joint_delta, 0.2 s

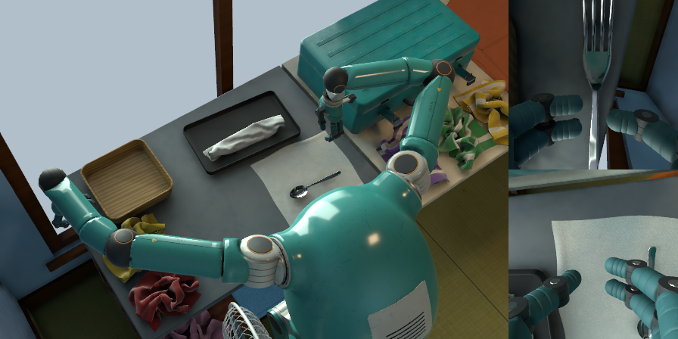R joints 105 83 -60 128 104 -94 -108, 405 -216 882, -3 1 -100, -100 2 3, 22, tips 0 -20 146, 12 19 147, -12 19 147. L joints 99 84 -80 52 -72 82 89, 574 553 799, 2 -7 -100, -15 99 -7, 19, tips 0 20 129, 12 -17 131, -12 -17 131. Torso joints 350. Base. Camera -403 595 2466, 43 -29 -85, -53 -85 2

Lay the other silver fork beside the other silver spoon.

Rt500500500i500500500m500500500 L498500501499504501504499t500498501i500499500m500499499
